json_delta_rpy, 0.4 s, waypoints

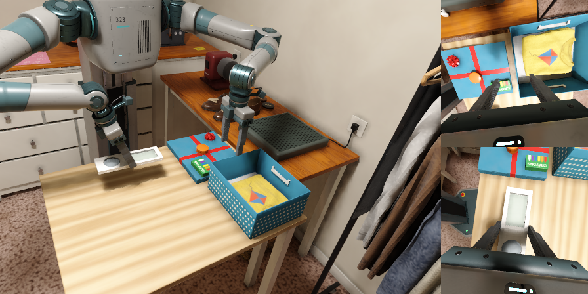R 409 -218 111, 9 33 -94, 96 -27 0, 74. L 624 72 167, 0 0 -100, 97 -23 0, 84. Base. Camera 1178 -658 765, -53 64 -56, 71 69 12

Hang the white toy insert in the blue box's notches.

{"right": {"position": {"x": 127.9, "y": 82.0, "z": 38.2}, "rotation": {"roll": -0.1, "pitch": -0.4, "yaw": 0.7}, "grip": 0.51}, "left": {"position": {"x": -75.0, "y": 14.5, "z": -11.0}, "rotation": {"roll": -0.4, "pitch": 0.1, "yaw": 0.0}, "grip": 0.63}, "base": {"forward": -0.1, "left": 0.0, "turn_left": 0.0}}
